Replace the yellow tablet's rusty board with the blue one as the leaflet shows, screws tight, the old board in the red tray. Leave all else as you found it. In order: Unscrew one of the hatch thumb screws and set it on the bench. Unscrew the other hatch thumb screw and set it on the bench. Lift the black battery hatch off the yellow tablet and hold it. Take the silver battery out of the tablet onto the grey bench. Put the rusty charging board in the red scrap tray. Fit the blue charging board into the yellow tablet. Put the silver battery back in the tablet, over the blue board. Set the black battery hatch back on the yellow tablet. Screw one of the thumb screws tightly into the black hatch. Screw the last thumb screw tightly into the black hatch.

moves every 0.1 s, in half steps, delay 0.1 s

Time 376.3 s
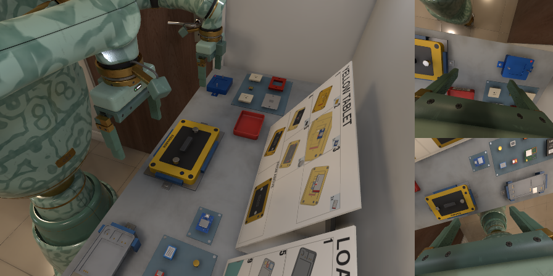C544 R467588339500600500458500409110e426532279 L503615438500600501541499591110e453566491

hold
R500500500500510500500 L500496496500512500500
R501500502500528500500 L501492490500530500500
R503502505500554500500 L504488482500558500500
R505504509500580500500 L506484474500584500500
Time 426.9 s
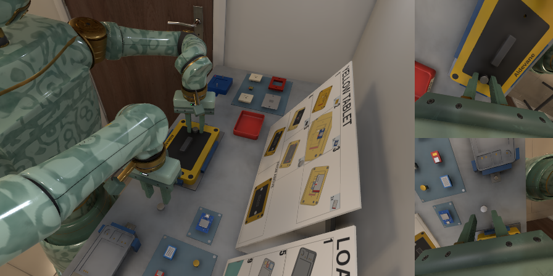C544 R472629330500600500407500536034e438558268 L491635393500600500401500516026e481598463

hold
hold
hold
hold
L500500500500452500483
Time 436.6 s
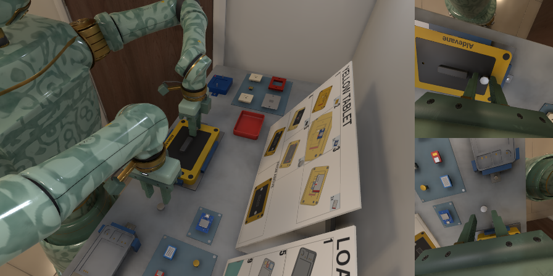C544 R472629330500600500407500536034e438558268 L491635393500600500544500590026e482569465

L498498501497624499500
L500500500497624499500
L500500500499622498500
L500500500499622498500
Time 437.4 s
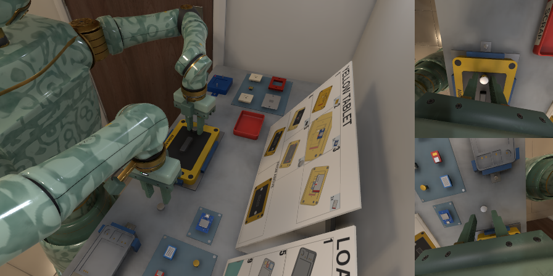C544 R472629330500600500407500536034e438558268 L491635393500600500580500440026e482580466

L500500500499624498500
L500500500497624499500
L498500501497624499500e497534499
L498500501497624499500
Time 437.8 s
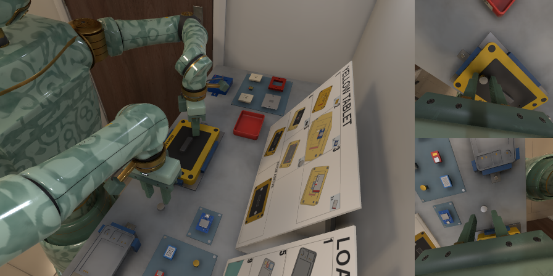C544 R472629330500600500407500536034e438558268 L491635393499600500503500400026e482585465

L498498501497624499500
L500498500497622499500
L500500500499624498500
L500500500499624498500
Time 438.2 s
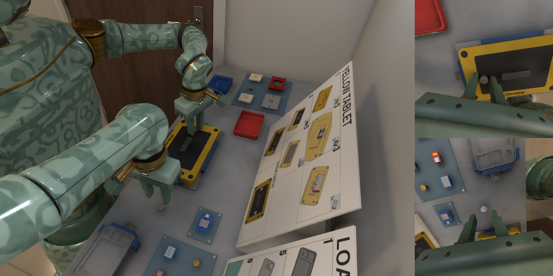C544 R472629330500600500407500536034e438558268 L491635393499600500425499434026e482591465

L498500501497624499500
L498500501497624499500
L498500501497614499500e495536491
L500498500500574500500
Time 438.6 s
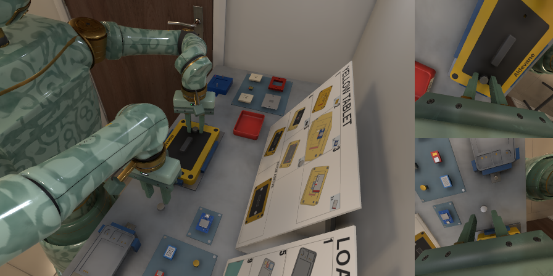C544 R472629330500600500407500536034e438558268 L491635393500600500401500516026e481597463

L500500500500530500500
hold
hold
hold
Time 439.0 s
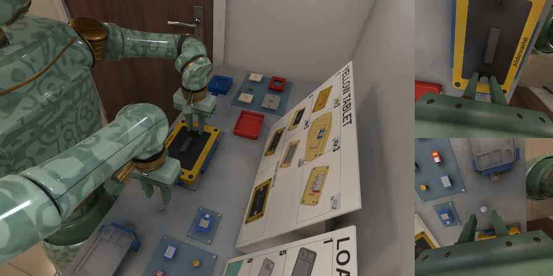C544 R472629330500600500407500536034e439558268 L491635393500600500408500538026e481601462

hold
L498498501500450500483
L498498501502400499500
L500498500503378501500
L499498498503376501500
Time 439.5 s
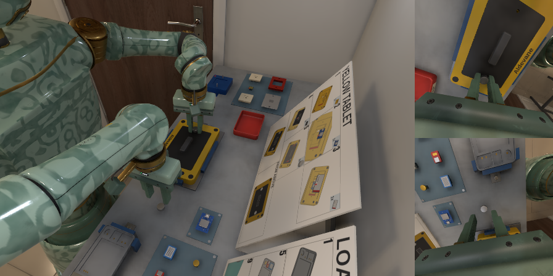C544 R472629330500600500407500536034e439558268 L491635393500600500400500506017e481598463

L499498498503376501500
L498498501501378502500e501476506
L498498501501376502500
L497498499503376501500
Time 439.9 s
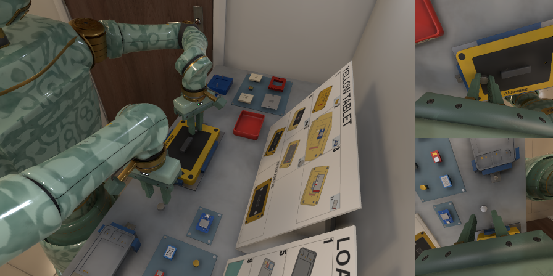C544 R472629330500600500407500536034e439558268 L491635393500600500432500426017e482591465

L497498499503376501500
L497498499503376501500
L497498499501376502500
L497498499501376502500
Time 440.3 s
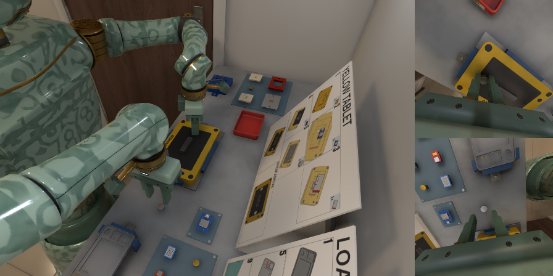C544 R472629330500600500407500536034e439558268 L491635393500600500514500401017e482585466

L497498499502378504500
L497498499502378504500
L497498499504376503500
L497498499504376503500
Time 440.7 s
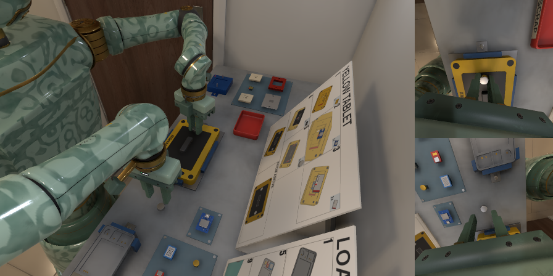C544 R472629330500600500407500536034e439558268 L491635393501600499585499448017e482580466

L497498499502376504500
L497498499501376502500
L497500499501376502500
L497500499502378504500
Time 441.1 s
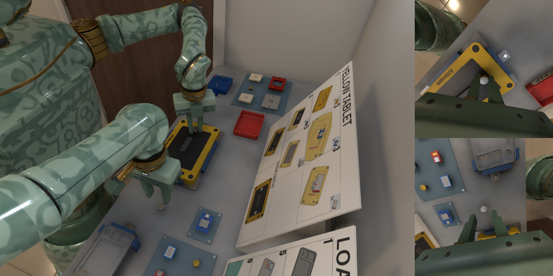C544 R472629330500600500407500536034e439558268 L491635393501600500594499534017e482574465

L496500497502376504500
L497500499501376502500
L497498499501376502500
L497498499501378502500
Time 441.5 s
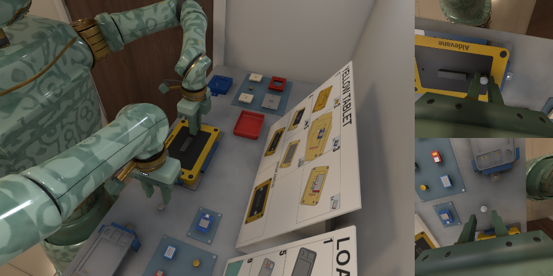C544 R472629330500600500407500536034e439558268 L491635393501600500533500594017e482569465

L496496497501378502500
L496494497501384502500
L496490497501426502500
L496490497500472500500
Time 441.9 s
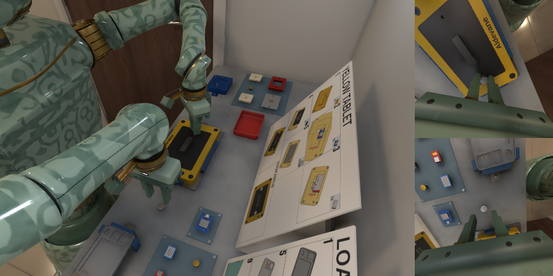C544 R472629330500600500407500536034e439558268 L491635393500600500450500587017e482563463

L499492498500494500500
L499492498
hold
hold
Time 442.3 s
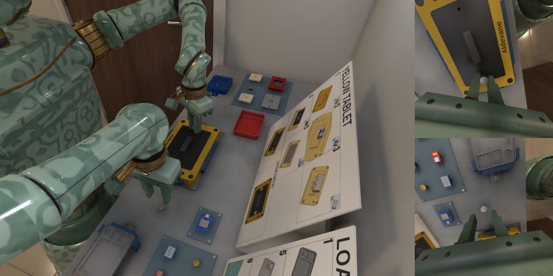C544 R472629330500600500407500536034e439558268 L491633393500600501439500579017e481562463

hold
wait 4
L500490500498518501500
L502484504497540499500
L511484519499566498500
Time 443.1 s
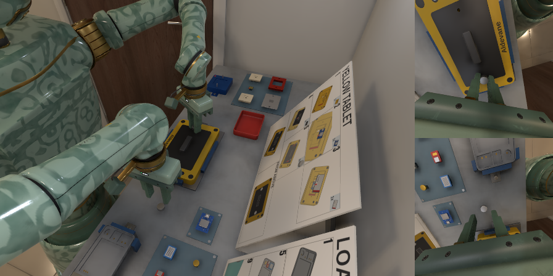C544 R472629330500600500407500536034e439558268 L491632393500600500442500582017e481562463

L519490535499586498500
L528496546499600498500
R500498504500500500496 L530500552499604498500
R503498514 L531500553499606498500
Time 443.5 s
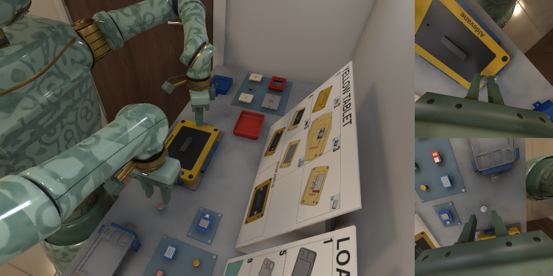C544 R472629330500600500407500536034e438558268 L495630399500600500495500600017e478566470

R507498533 L531500553499606498500
R514500559 L531500553499608498500
R522498582 L532502555499608498500
R526498598 L531506553498608496500
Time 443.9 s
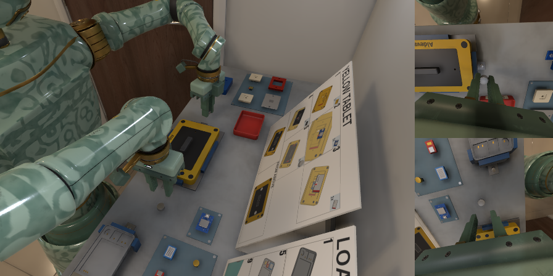C544 R474629337500600500407500536030e442559274 L502630410500600500566500575017e474572478

R525498605 L530510550498606496500
R526498606 L519520535499604498500
R526498606 L511530521501602497500
R526498602 L505534509501582497500
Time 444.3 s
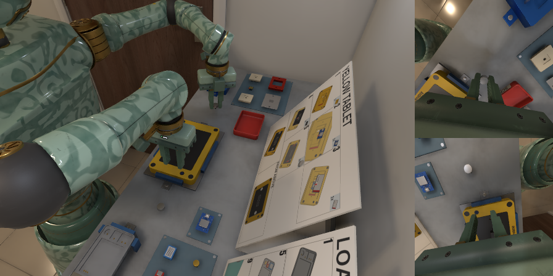C544 R480629357500600499407500536030e451560293 L507633420499600500600501510017e469577483

R523502592 L501530502499558498500
R518516566 L497524499499532498500
R508530536 L497520499
R504532511 L499510498500502500500
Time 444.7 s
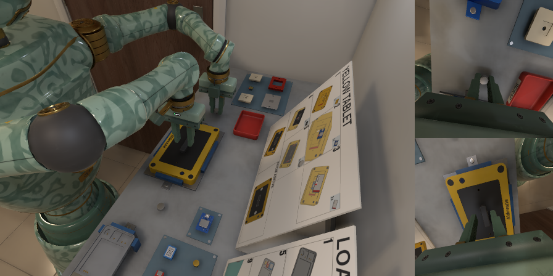C544 R484630376500600499407500536030e454562312 L508640421500600500594500465017e469581483

R501524502 L499502498500500500517
R500514500
hold
hold
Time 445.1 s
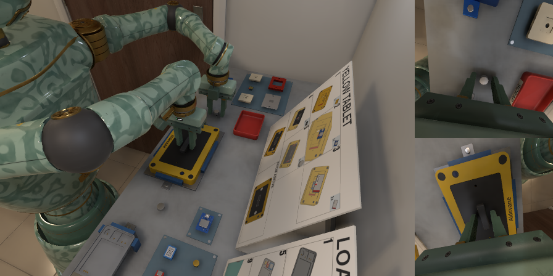C544 R485635377500600500407500536030e454566314 L508641421500600500593500464034e469582483

hold
hold
hold
L500486500
L498472501
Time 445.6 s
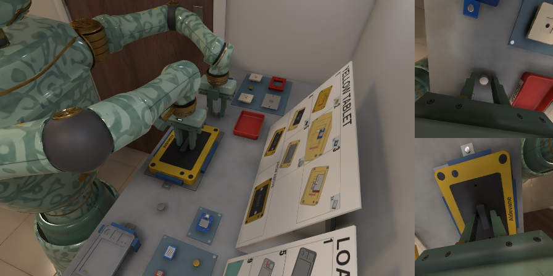C544 R485635378500600500407500536030e454566314 L508641421500600500594500465034e469582483

L498458501
L497450499
L499454498
L500466500
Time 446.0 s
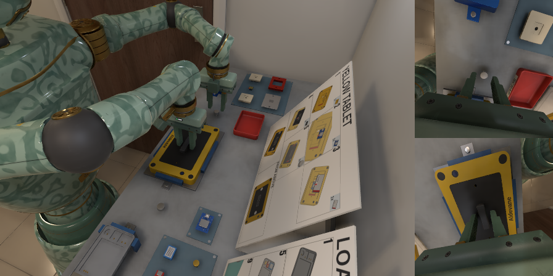C544 R485635378500600500407500536030e454566314 L508634421501600500594499465034e469579483

L500482500
hold
hold
hold
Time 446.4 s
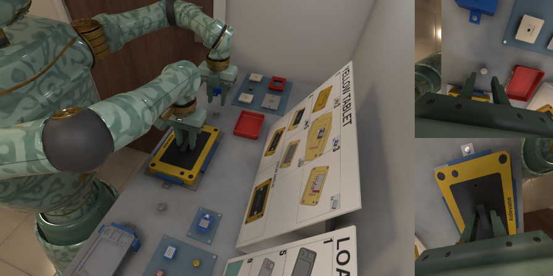C544 R485635378500600500407500536030e454566314 L508629421500600500594500465034e469578483

R500500500500498500500
R500500500500498500477
hold
hold
hold
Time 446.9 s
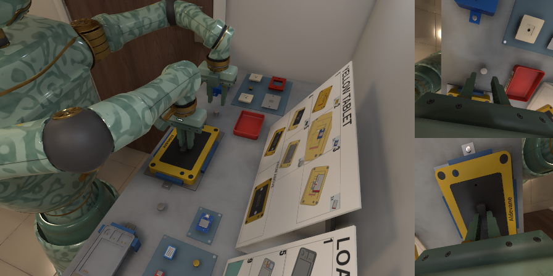C544 R485636378500600500407500535015e454566314 L508629421500600500594500465034e469578483

R499496498
R497490499
R497478499 L497498499
R498460496 L491498487
R493448488 L483496468500500500508
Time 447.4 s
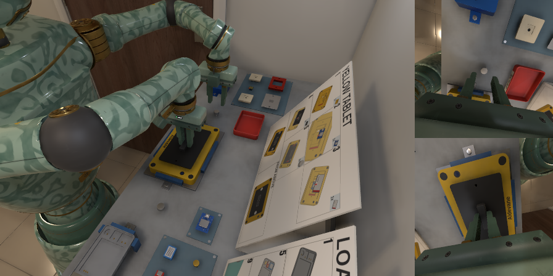C544 R485633377500600500407500536015e454565313 L508629421500600500594500465034e469578483

R477458458 L469496444
R461474428 L459494424e534482461
R450488409 L450494409e543478445
R447496403 L449494402501500502514e548482433
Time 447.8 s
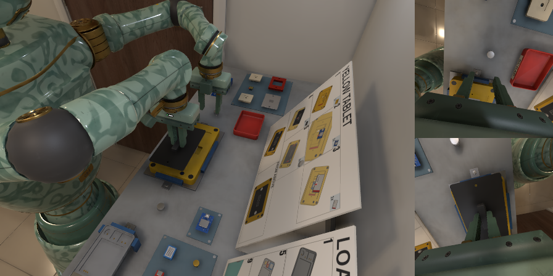C544 R480625367501600500407501535015e452559304 L501628408501600500594499465042e474576478

R447500403 L446496402
R447498403 L447494403498500501508
R447498403 L450496409
R446498402 L455498417
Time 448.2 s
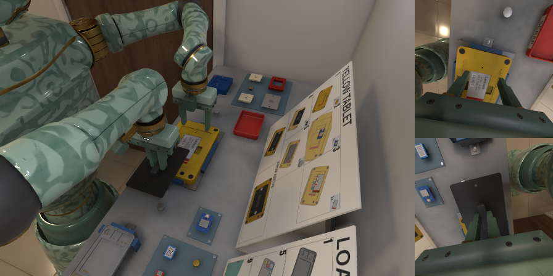C544 R469625348501600500406501535015e446556283 L491627388501600500594500465064e483572463

R446498402 L469510444
R447498403 L485520472
R447498403 L493516492
R447500403
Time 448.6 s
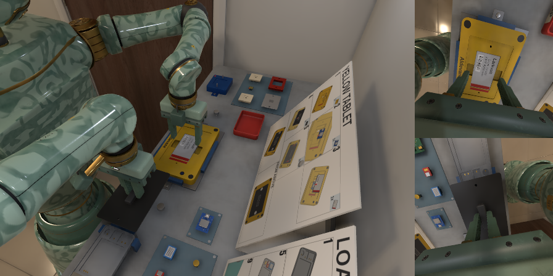C544 R458625328501600500406501535015e434555264 L485630378500600500594500465064e488572451

R450498409
R454500420 L500500500
R466498441
R478500460
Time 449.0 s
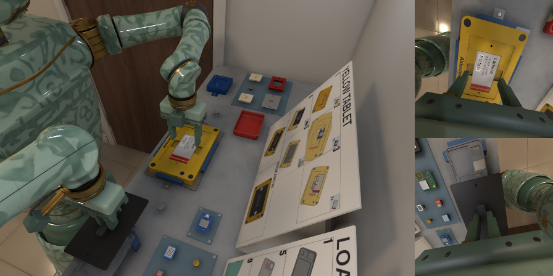C544 R449624310501600500407500536015e417556249 L485630378500600499594499465064e488572451

R489500479
hold
hold
hold
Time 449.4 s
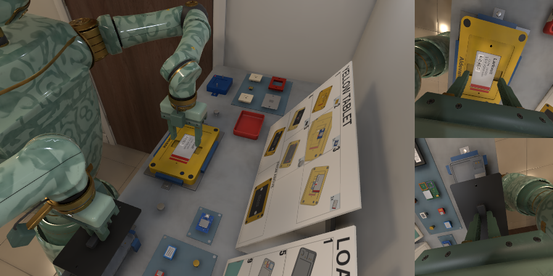C544 R447625306500600500407500536015e411557245 L485631378500600499594499465064e488573451

L499514503
L499528503501502502500
L499536503
R500498500 L501532502
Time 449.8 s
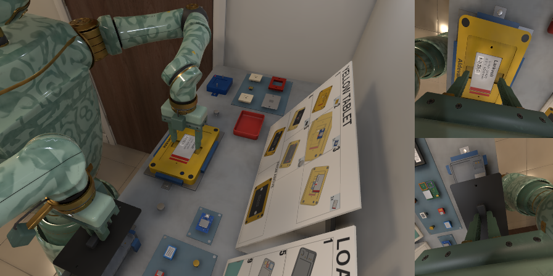C544 R447625306500600500407500536015e411557245 L485634378500600500593500464064e488575451

L498520501
hold
hold
hold
hold
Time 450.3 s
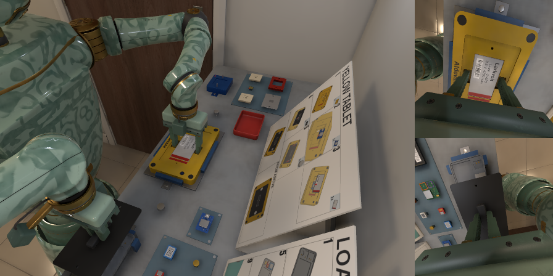C544 R447624306500600500407500536015e411557245 L485638378500600500593500464064e489578451

hold
hold
hold
L498498501500500500488
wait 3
L498490501
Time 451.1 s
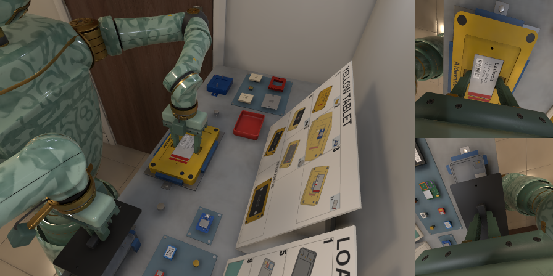C544 R447624306500600500407500536015e411557245 L485638378500600500593500464056e489577451

L498474501
L508460493
L524456482
L548466467
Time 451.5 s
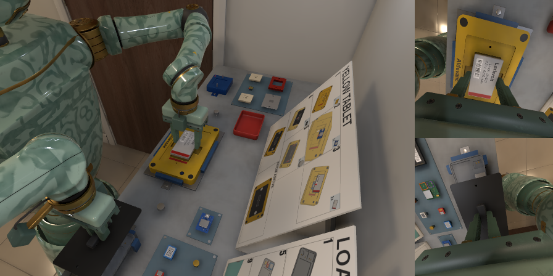C544 R447624306500600500407500536015e411557245 L487632377499600500593500464056e489575451

L573482451
L589496442499500498500
L594500438
L583506443
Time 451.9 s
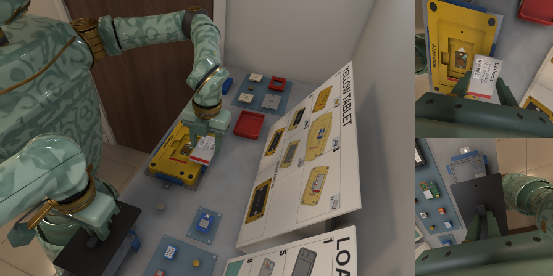C544 R447624306500600500407500536015e411557245 L502629367499600500593501464056e491573441

L566518455
L544532472
L520544487
L505548497
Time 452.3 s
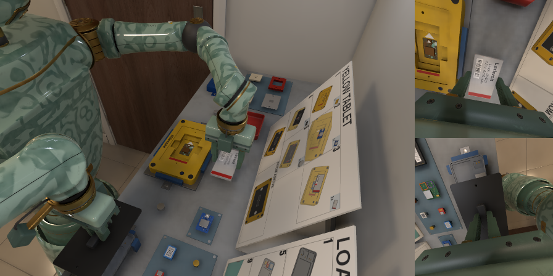C544 R447624306500600500407500536015e411557245 L514634359499600500593501464056e492577429

L500544500
L500528500
L498514501
hold
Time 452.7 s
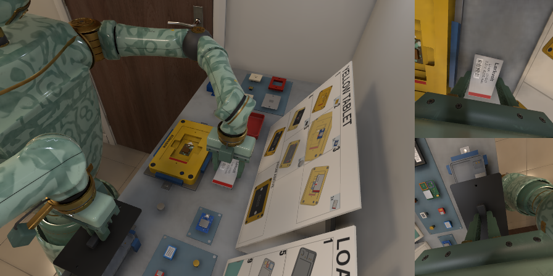C544 R447624306500600500407500536015e411557245 L515642359500600500593500464056e492582428

hold
L500500500500500500514
hold
hold
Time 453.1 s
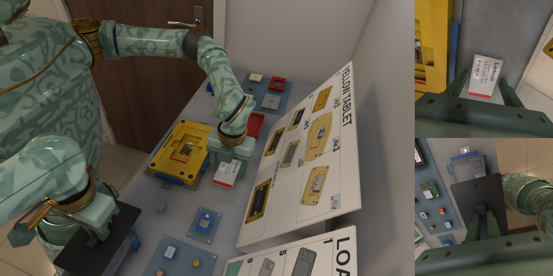C544 R447624306500600500407500536015e411557245 L515642359500600500593500464070e492583428

hold
L498490501
L498476501
L495456503
L486434508
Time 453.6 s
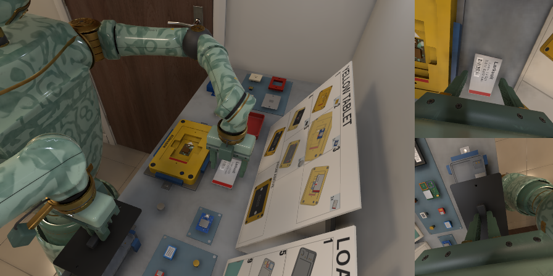C544 R447624306500600500407500536015e411557245 L514639359500600500593500464070e492582428

L464436522500500500484
L436462542
L414488556500500500471
L407498560
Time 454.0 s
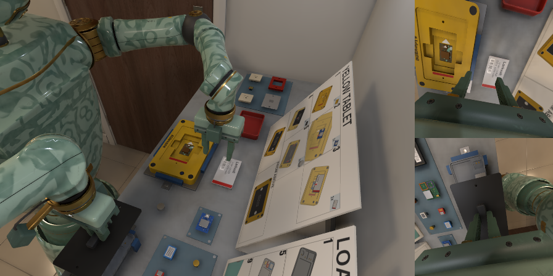C544 R447624306500600500407500536015e411557245 L505629365501600500593499464041e492574435

L410502556501500502489
L417508552
L438518541
L464526522
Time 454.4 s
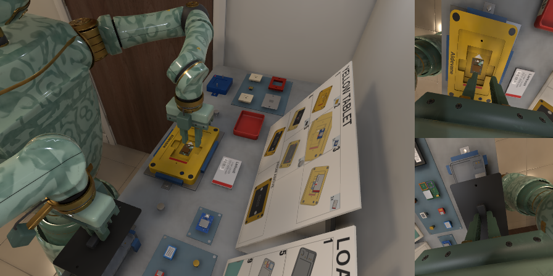C544 R447624306500600500407500536015e411557245 L488630376501600499593499464028e489572448

L486524508
hold
L498504501
hold
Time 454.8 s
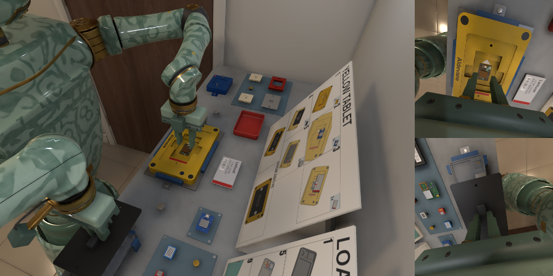C544 R447624306500600500407500536015e411557245 L485634377500600500593500464028e489574450

hold
hold
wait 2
L499510498
L499520498
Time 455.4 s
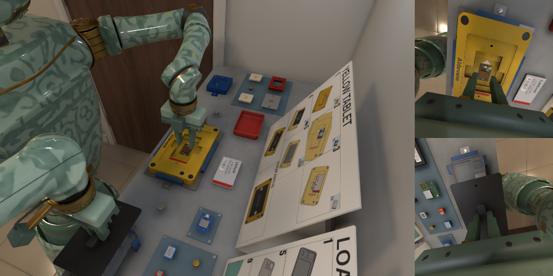C544 R447624306500600500407500536015e411557245 L485634377500600500593500464028e489575450

L497526499
L497522499
L498514501
hold
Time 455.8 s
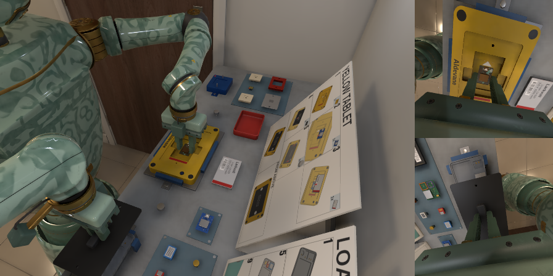C544 R447624306500600500407500536015e411557245 L485639377500600500593500464028e489578450

hold
hold
L497498499502500499488
hold
L500498500500500500500
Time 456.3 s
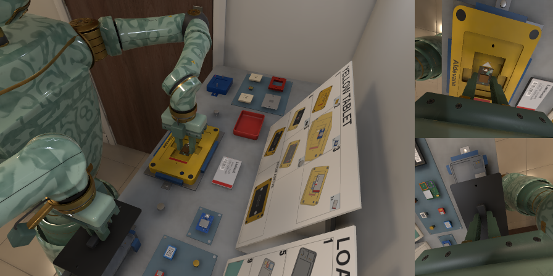C544 R447624306500600500407500536015e411557245 L485639377500600500593500464019e489578450

hold
L498492501
L498480501
L503464501
